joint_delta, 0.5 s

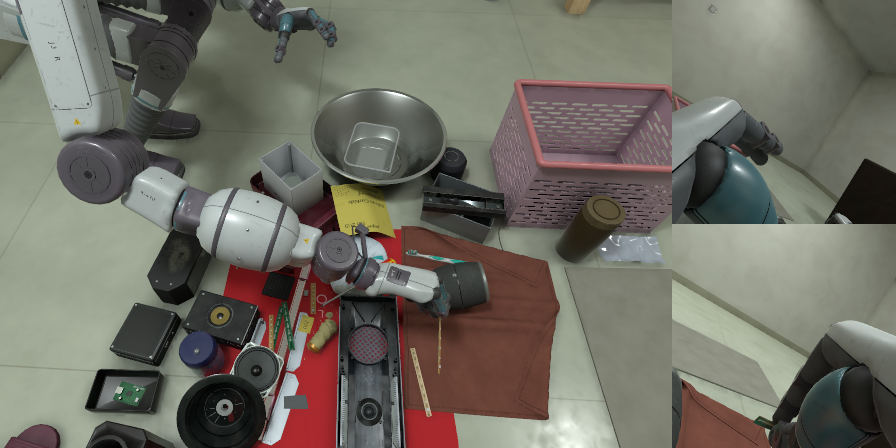R joints 47 31 -1 73 -49 -11 85, 823 -584 168, 55 -18 -81, 76 -28 58, 0, tips 22 49 153, 25 67 155, 8 55 79. L joints 19 36 -22 114 -18 28 99, 488 54 348, 13 -98 -17, -91 -5 -40, 119, tips 21 13 152, 30 -130 154, 6 -130 154. Torso joints 49. Camera 631 -953 992, -3 57 -82, 100 6 0

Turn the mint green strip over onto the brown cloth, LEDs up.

R610283829351319762323500t501506498i501495498m500500500 L500500500501500500500500
